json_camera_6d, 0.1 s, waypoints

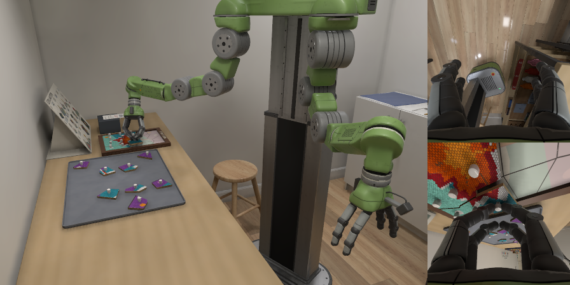R -378 -25 1563, 1 99 -14, 100 -2 -3, 8, tips 18 -13 147, 18 12 147, -18 8 145, -18 -8 144. L 361 225 791, 1 93 36, -91 16 -38, 126, tips 18 74 147, 18 -74 147, -18 -74 147, -18 74 147. Base. Camera 601, -1 -93 -37
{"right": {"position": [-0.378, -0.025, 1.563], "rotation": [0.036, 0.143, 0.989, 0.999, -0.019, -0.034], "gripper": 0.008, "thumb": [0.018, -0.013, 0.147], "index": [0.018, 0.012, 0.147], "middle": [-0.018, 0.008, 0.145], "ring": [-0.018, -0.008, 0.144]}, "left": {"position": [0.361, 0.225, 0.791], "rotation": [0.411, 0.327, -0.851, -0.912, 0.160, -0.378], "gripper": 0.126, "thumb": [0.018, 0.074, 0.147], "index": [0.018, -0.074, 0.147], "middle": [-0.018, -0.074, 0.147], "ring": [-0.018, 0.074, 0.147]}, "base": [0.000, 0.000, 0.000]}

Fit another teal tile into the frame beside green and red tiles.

{"right": {"position": [-0.378, -0.026, 1.563], "rotation": [0.036, 0.143, 0.989, 0.999, -0.018, -0.033], "gripper": 0.000, "thumb": [0.018, -0.008, 0.144], "index": [0.018, 0.006, 0.145], "middle": [-0.018, 0.008, 0.144], "ring": [-0.018, -0.008, 0.144]}, "left": {"position": [0.361, 0.225, 0.791], "rotation": [0.411, 0.328, -0.851, -0.912, 0.160, -0.379], "gripper": 0.126, "thumb": [0.018, 0.074, 0.147], "index": [0.018, -0.074, 0.147], "middle": [-0.018, -0.074, 0.147], "ring": [-0.018, 0.074, 0.147]}, "base": [0.000, 0.000, 0.000]}
